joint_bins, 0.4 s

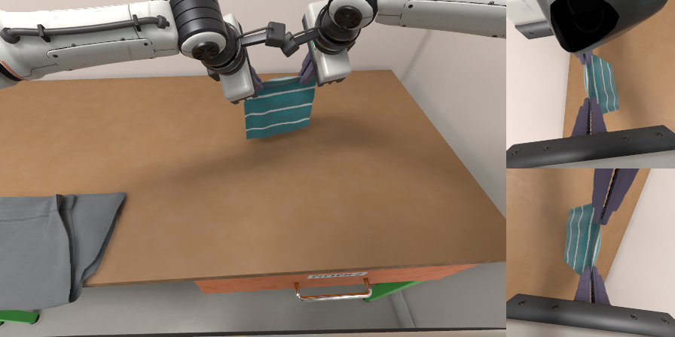R joints 103 31 -102 89 69 -65 -37, 652 -134 1011, 59 3 -81, 78 22 58, 4. L joints 94 22 -93 93 59 -60 -2, 621 -17 1012, 62 -30 -72, -78 -22 -58, 4. Torso joints 361. Base. Head -1 53. Camera 144 -1 1322, 61 -1 -80, -2 -100 0

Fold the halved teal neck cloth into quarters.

121 128 123 126 96 133 166 0 122 118 123 96 128 160 86 11 132 128 128 128 128 128
